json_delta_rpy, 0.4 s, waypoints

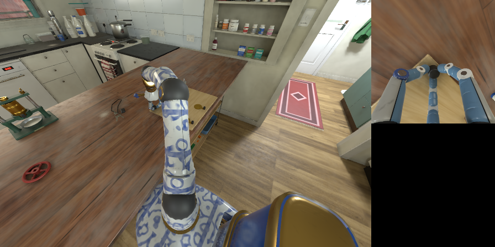R 520 -371 28, 17 -9 -98, 32 -94 14, 22, tips 0 -17 147, 17 10 147, -18 10 147. Base. Head -58 46. Camera -17 83 557, 37 -59 -72, -84 -53 0

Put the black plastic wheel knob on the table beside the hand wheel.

{"arm": {"position": {"x": 0.2, "y": -0.3, "z": 3.5}, "grip": 0.03, "thumb": {"thumb_x": 0.0, "thumb_y": 16.1, "thumb_z": -8.6}, "index": {"index_x": -20.6, "index_y": -11.5, "index_z": -12.5}, "middle": {"middle_x": 21.5, "middle_y": -12.1, "middle_z": -12.5}}, "base": {"forward": 0.2, "left": 0.0, "turn_left": 0.0}}
